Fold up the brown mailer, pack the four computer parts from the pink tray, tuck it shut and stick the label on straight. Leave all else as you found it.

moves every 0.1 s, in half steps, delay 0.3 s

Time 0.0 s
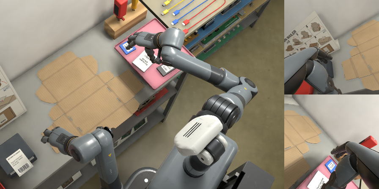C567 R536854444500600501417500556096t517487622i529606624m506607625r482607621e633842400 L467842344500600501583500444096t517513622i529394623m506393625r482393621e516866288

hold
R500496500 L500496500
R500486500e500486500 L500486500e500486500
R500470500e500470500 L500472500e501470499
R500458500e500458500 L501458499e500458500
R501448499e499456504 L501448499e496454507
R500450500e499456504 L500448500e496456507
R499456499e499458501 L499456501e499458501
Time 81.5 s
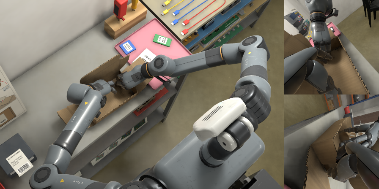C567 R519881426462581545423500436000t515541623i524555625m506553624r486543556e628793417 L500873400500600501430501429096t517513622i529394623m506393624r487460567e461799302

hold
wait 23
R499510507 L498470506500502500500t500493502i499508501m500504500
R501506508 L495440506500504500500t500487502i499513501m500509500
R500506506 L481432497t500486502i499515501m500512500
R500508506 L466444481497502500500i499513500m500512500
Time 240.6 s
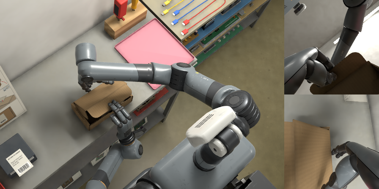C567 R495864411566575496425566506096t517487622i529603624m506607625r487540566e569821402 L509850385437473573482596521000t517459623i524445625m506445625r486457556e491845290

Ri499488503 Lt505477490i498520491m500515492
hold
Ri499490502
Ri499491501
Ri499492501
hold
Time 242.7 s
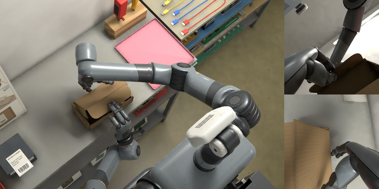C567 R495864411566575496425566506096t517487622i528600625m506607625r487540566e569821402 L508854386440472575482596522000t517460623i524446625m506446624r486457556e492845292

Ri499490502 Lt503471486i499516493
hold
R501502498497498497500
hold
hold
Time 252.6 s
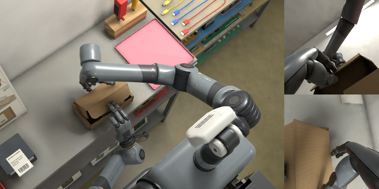C567 R496864411561579495421561508096t517487622i528600625m506607625r487540566e573823403 L508858386439495579497600504010t516465624i525440626m506438626r486457556e491845285

R507504501499502507500 L499512502472500481500t501501499i500500497m500500499r500502507
R507502501499502507500 L499510502475500480500i500503498r500501506
R507502501499500507500i499494501 L497510500475500480500t500500501i500506499m500500501r500500504
R508504499499500507500 L499508502476500482500m500501501r500500503
R507504498500502506500 L499506502479500484500i500504500m500502501
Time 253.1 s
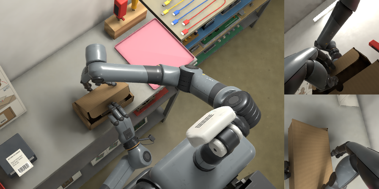C567 R496865411556583495418556510096t517487622i528598626m506607625r487540566e577826403 L509862386441523577514597482017t517468623i525433625m506437624r487459561e490845276

R506504500500502506500 L499504502481500486500i500503500
R506502500499502507500i500496501 L499502502482500487500
R506502500 L499500502488500492500i500500501
hold
Ri500497500
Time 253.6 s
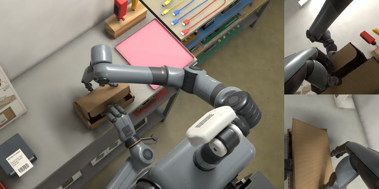C567 R497865411549587494414549512096t517486622i528597626m506607625r487540566e582828403 L509865386448549570530587461013t517468624i525439623m506438624r487460567e490844271

Rt500502501i500496501 Li500498501m500499501
hold
Li500497501m500498501
R503504500500498503500i500498500 L499502502
R506506500501498508500i500499500 L502502501498498499500i500496501
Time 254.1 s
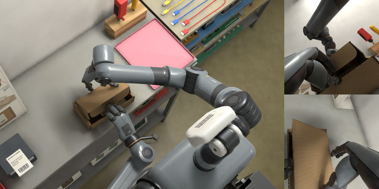C567 R498865411548588494413548512096t517487622i528597626m506607625r487540566e583829403 L509865386450554567533584456013t517468624i525440624m506439625r487460567e491844270

R508508497501500511500i500500499 L504504501497498497500
R511510496501500514500i500501500 L507502501497500497500
R511512496501500514500i500501500 L510502501497500497500i500496501
R510512498501498514500t500503501 L508502499m500498500
R508512499501498511500i500498500 L504504498i500495501
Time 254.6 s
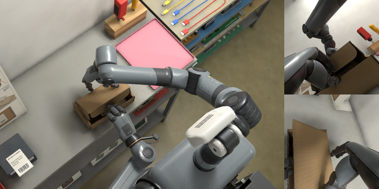C567 R498866411543590494411543513096t517486621i528597625m506607625r487540566e585830403 L510866385450556566534583455013t517468624i525439625m506438625r487460567e492845270

R508512499501500511500i500499500 L501504498
R507512498501500511500t500504501 L503504497
R508514499501498514500i500497501 L507504492
R508516499501498517500 L511502488
R508514499501498517500 L513502485i500496500m500500501
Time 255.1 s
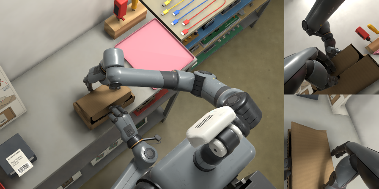C567 R499867411533594496407534513096t517486621i528599625m506607625r487540566e591833402 L511867384450558565535582454014t517468624i525439625m506438624r487460567e493845269

R508514499501500517500t499505502i500498500 L513502485i500501500m500501500
R507514501502500515500i500499500 L512500486i500503500
R506514500501498514500t498506502 L512498486i500503500
R506514500501498514500i500498501 L511498488i500502499
R506512500501498514500i500497501 L509498487
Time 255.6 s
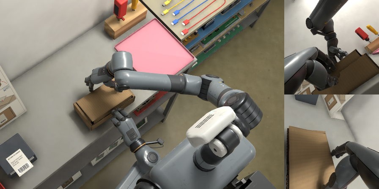C567 R500869410521598497403521514096t518486621i528598625m506607625r487540566e599836399 L514867381450557565535582454016t517468624i525435625m506437625r487460567e494845267

R504512501502498513500t497505501i500497501 L509496487
R504514501502500513500i500499500 L511496488
R504514501501500514500 L511496488
R506512502501498514500i500500499 L509498489
Ri500499500 L505500494
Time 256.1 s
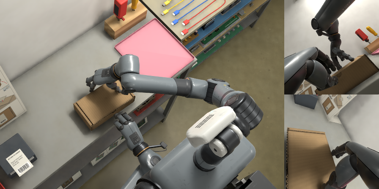C567 R500870410510600499401510514096t517487622i528599626m506607625r487540566e605839397 L517867377450557565535582455014t517468624i525438624m506437625r487460567e495845264

Ri500501500
R503516503t499506501i500499500
R503516503
Ri500498500
Rt499506501i500497501
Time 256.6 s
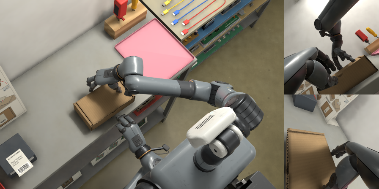C567 R500870410504600500401504514096t517486621i528600625m506607625r487540566e609840395 L519866375450557565535582455014t517468624i525438624m506437625r487460567e495845263

Ri500496501
Rt499504500i499495501
Ri499494501 L499500504
Rt499505501i499494502 L498500506
Ri499494502
Ri499493502
Rt499507502
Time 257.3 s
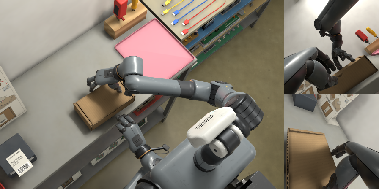C567 R501870410504600500401504514096t517487621i528599625m506607625r487540566e609840395 L519866375450557565535582455014t517468624i525438624m506437625r487460567e495845263

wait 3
Ri500495501
Rt499506501
Ri500496501
hold
hold
Ri500496500
Ri500497500
Ri500497501
Ri499495502
Ri499494502
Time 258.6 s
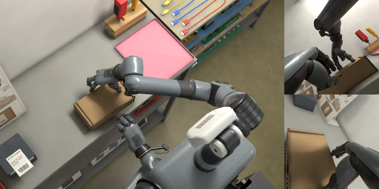C567 R501870410504600500401504514096t517487621i528599625m506607625r487540566e609840395 L518866375450557565535582455014t517468624i525438624m506437625r487460567e495845263

Ri500496500
Ri500497500
Rt499505501i500499500
Ri500497501
Ri500496501
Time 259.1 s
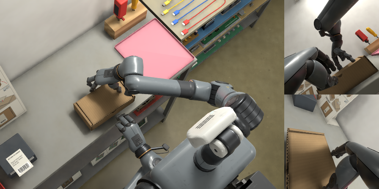C567 R501870410504600500401504514096t517487621i528599626m506607625r487540566e609840395 L518866375450557565535582455014t517468624i525438624m506437625r487460567e495845263

Ri500497501
hold
hold
Ri500498500
Ri500499500
hold
Ri500499500
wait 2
Ri500498500
hold
Ri500497501
R503502503t500515504m500496500 L493498486t500505500i500495500m500496500e485492492
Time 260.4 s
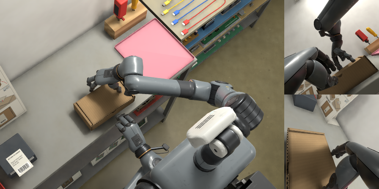C567 R501870410505600500401505514096t517487621i528599625m506607625r487540566e609840395 L518866375450557565535582455014t517468624i525438624m506437625r487460567e495845263

R505472507500496503500t500520503i500499500m500490500 L483488450502500501500
R506448511500488503500t500520502i500500499m500488500 L464482423505500504500
R513450509501476498500i500502500m500488500 L444490419509500508500
R520468510502470494500t500508499i500502500m500488500 L427498425514498512500
R524478513502468491500t500510500m500488500 L419504432516496512500
R525480514502466491500t500511500i500500499m500488500 L416506435516496512500
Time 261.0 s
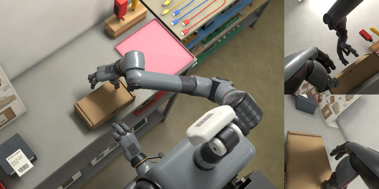C567 R502865412504600500401504510077t517504624i528598625m506598625r487540566e609838398 L514864366449556566534583456023t517473624i525433624m506434625r487460567e490840256

R528482514502466491500t500510500i500501500m500488500 L416506435515498513500
R526480512502468491500t500508500m500488500 L418504433515498513500e467446477
R526480512501468490500t500507500m500488500 L418504433515496513500e472452481
R526482512502466489500t500507500m500488500 L416504435515496513500
R526482512504466490500t500508500m500493500 L416506435515496513500
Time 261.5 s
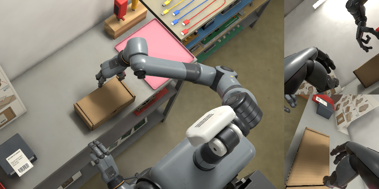C567 R509857415511599506403512477053t517520624i529601625m506578625r487540566e610831406 L491864346443539572524592469024t517473624i525433624m506433625r487460567e478824243

R526480512502468491500t500507500m500495500 L417504437515496513500
R528482511501468490500t500502500m500496500 L414504440515496510500
R523484510502472491500t500501500m500497500 L409506446515496510500
R512492505500484494500t500505498i500496501m500496499 L402508457514496512500
R502498501500496497500t500499500i500499500m500499500 L400510465512496511500
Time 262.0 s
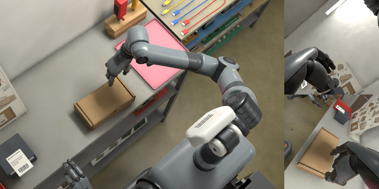C567 R516852418517598513417521449036t517530624i529601625m506564625r487540566e610824412 L468864328437521575513598484024t517473624i525433624m506433625r487460567e473813238

Rt500501500i500495499 L400510468512496511500
R500500500i499491499m500501500 L416508474511496509500
Ri499490499m500501500 L457504486
Ri499489500 L487502497
Ri499487500
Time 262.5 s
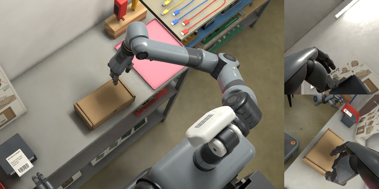C567 R518851419519597515423524441031t517531623i528596625m506561625r487540566e610821414 L442866317435505576503600496024t517473624i525433624m506433625r487460567e471812239

Ri499487500 L502500501500500500500
Ri499488500
Ri499488500
Ri499488500
Rt500503499i500498499m500498499
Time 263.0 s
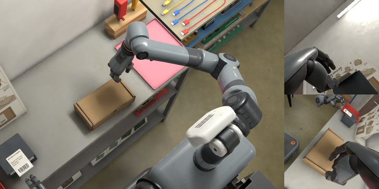C567 R519851419519597515423524441022t517532623i526579625m506562624r487540566e610821414 L439867316434503575502600497024t517473624i525433624m506433625r487460567e471813240

Rt501514495i500496498m500493497r500500498
Rt500499500i500496500m500501500r500500501
Rt500501500i500497500m500499500r500499500
Rt500505498i500495499m500497499r500500498
Rt501514495i500494498m500493497
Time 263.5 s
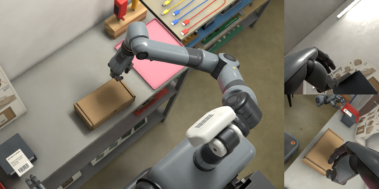C567 R519851419519597515423524441006t518539621i525566623m506558623r487540566e610821414 L439867316434503575502600497024t517473624i525433624m506433625r487460567e471813240

Rt499494502i500499501m500503501r500500501
hold
Rt499487504
L501500498
L503500497
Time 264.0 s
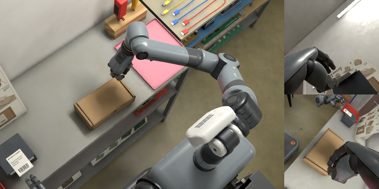C567 R519851419519597515423524441000t518544620i525560623m506556622r487540564e610822414 L439867316434503575502600497024t517473624i525433624m506433625r487460567e471813240

hold
hold
hold
L485500527
L472500550
L469500550e488512529
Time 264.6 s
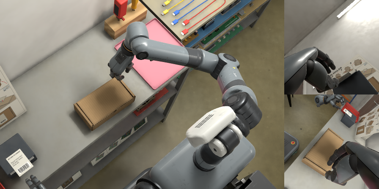C567 R519851419519597515423524441014t517532624i525562625m506562624r487540567e610822414 L439867316434503575502600497024t517473624i525433624m506433625r487460567e471813240

L475502534e490506523
L485500517
hold
hold
L500500500
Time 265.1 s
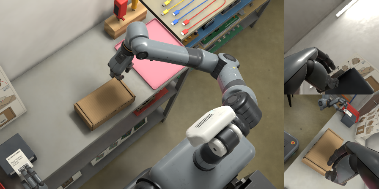C567 R518851420519597515423524441014t517532624i525562625m506562624r487540567e610821414 L433867326434503575502600498024t517473624i525433624m506433625r487460567e469816246

Lt500497500i500502500m500503500
Lt500494500i500504500m500506500
hold
Lt500495500i500504500m500506500
Lt500496500i500504500m500506500
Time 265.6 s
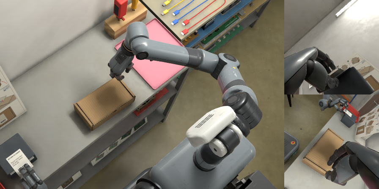C567 R519851419519597515423524441014t517532624i525562625m506562624r487540567e610821414 L433867326434503575502600497023t517473624i525433624m506434625r487460567e469816246

Lt500496500i500504500m500506500
Lt500495500i500504500m500506500
Lt500495500i500504500m500506500
Lt500495500i500505500
Lt500495500i500505500m500502499
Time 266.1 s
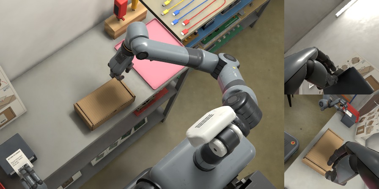C567 R519851419519597515423524441014t517532624i525562625m506562624r487540567e610821414 L433867326434503575502600497007t517465624i525440624m506443625r487460567e469816246

Li500505500m500501499
Lt500496499i500501500m500505498
Lt501491496i500503498m500509496r500500498
Lt501485494i500506497m500511495r500500497
Lt502483493
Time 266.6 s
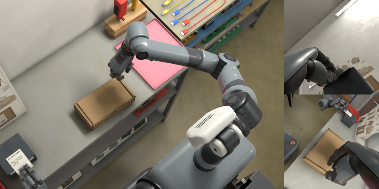C567 R519851419519597515423524441014t517532624i525562625m506562624r487540567e610821414 L433867326434503575502600497000t517461624i524445625m506446626r487460567e469816246

Lm500511495r500500497
Lr500500497
hold
Lr500500497
L501500498
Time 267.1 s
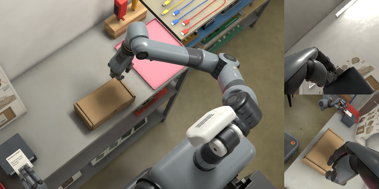C567 R519851419519597515423524441014t517532624i525562625m506562624r487540567e610821414 L433867326434503575502600497000t517459623i524447624m506448626r487460563e469816246

L505496494r500499497
L509488489
L514478483
L516468485i499507497m500508495r500499498
L522462493
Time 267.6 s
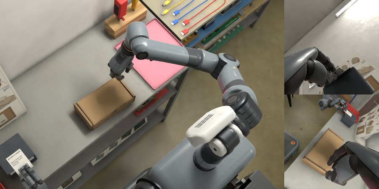C567 R519851419519597515423524441014t517532624i525562625m506562624r487540567e610821414 L433866326434503575502600497000t517459623i524446624m506448626r487459559e469815246

L531460504498500499500
L550474531497500497500
L565488560495502496500
L574496573495502496500
L576496574495502496500
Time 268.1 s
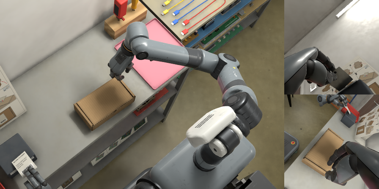C567 R519851419519597515423524441014t517532624i525562625m506562624r487540567e610821414 L438858323434505575503600496000t517459623i524446624m506449625r487458556e468807240

L574496573495502496500
L573496572494502495500e503536530
L573498572494502495500
L574498573494502495500
L574498573495502496500
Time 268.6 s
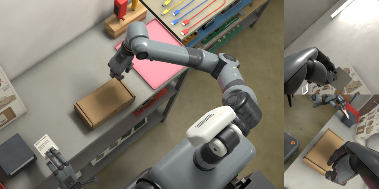C567 R519851419519597515423524441014t517532624i525562625m506562624r487540567e610821414 L457856341435511575507599492000t517459623i524446624m506449625r487458556e470814244

L574500573494504495500
L574504573493504496500
L573504572494502495500
L573504572494502495500e531548559
L574504573494502495500e532544563
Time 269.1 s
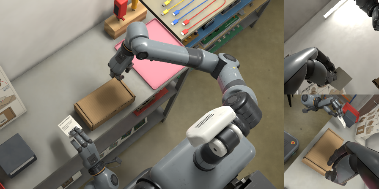C567 R519851419519597515423524441014t517532624i525562625m506562624r487540567e610821414 L477856361436518575512598487000t517459623i524446624m506449625r487458556e474827254

L573504572494502495500
L574504570494502495500
L573504572494502495500
L568502568494502495500
L544502541
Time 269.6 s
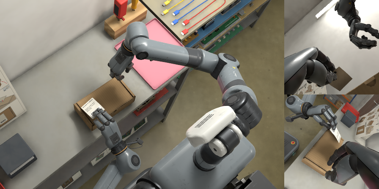C567 R519851419519597515423525441014t517532624i525562625m506562624r487540567e610821414 L497857381438524574516597481000t517459623i524446624m506449625r487458556e483840270

hold
L498500499
hold
hold
hold
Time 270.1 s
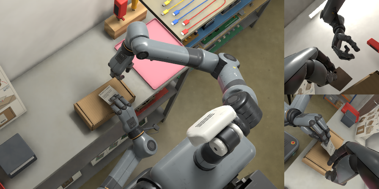C567 R519851420519597515423524441014t517532624i525562625m506562624r487540567e610821414 L511858394439529574519596478000t517459623i524446624m506449625r487458556e494847282

L499498504493504502500
L496498507486506504500
L493496508483508504500
L492496506483508504500
L495496506483506504500
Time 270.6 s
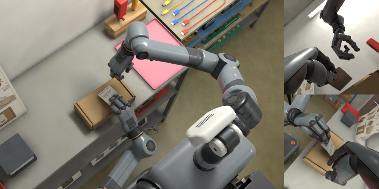C567 R519851420519597515423524441014t517532624i525562625m506562624r487540567e610821414 L511858394440530574518595475000t517459623i524446624m506449625r487458556e492846281

L496496507485506502500
L498496506490504502500
hold
hold
L504508498497500497500
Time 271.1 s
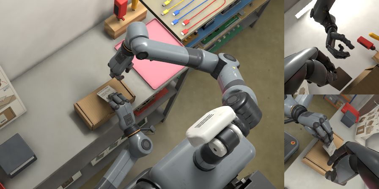C567 R519851419519597515423524441014t517532624i525562625m506562624r487540567e610821414 L509857396444540572512591460000t517459623i524446624m506449625r487458556e488844279

R497502497 L506514500494500495500
R477510480500498500500 L507516498486500488500
R455518463 L504516495480500483500
R445520454500498500500 L504518493479500482500e503502487
R446524455500498500500 L502518494482500484500
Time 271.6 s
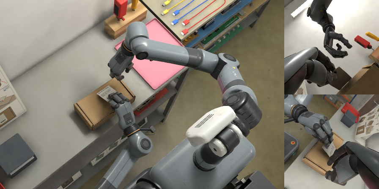C567 R518851419519597515423524441014t517532624i525562625m506562624r487540567e610821414 L510859396445543571513589456000t517459623i524446624m506449625r487458556e488844279

R461540466 L503510497487500491500
R480554477502498501500
R494552489 L502500501500500500500
R498542496
R498532499499500502500
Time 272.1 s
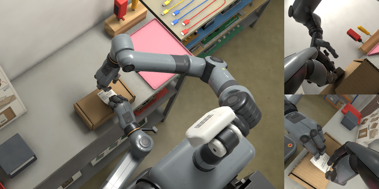C567 R506858409520597515424525440014t517532624i525562625m506562624r487540567e599824411 L511864395452561563525578442000t517459623i524446624m506449625r487458556e490845276

R500526500
R504522501 L500498500
Ri500505502
Ri501507502m500502501
Ri501508503
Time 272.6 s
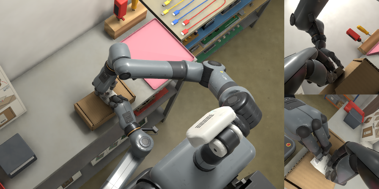C567 R504867407518597515424523439011t517532624i525558623m506561624r487540567e599827409 L511864395452562563525578442000t517459623i524446624m506449625r487458556e490845276

Ri501510503m500503502
Ri501511503
Ri501511503m500504502 Lt501489496i500506497m500506497r500499500
Ri501512504 L499496502t500496499i500502499m500502499r500499500
Ri501513504m500504503 L497494503t500501500i500499500m500499500r500501500
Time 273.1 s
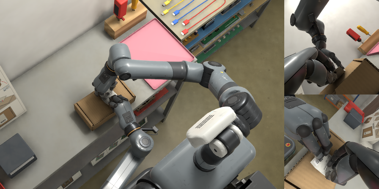C567 R504868407517597515424523439011t517532624i524557623m506560623r487540567e599827409 L511864395452561563524578442000t517459623i524446624m506449625r487458556e490845276

R505516504i501514504 L498494506t500501500i500499500m500499500r500501500
Ri501515503 L498494506t500501500i500498501m500498500
Ri501515503m500504502 L499494504t500501499i500497500m500497500
Ri501516503 L499494504t500504499i501494500m500492500r500500502
L499496504t500511499i501489500m500487500r500501505
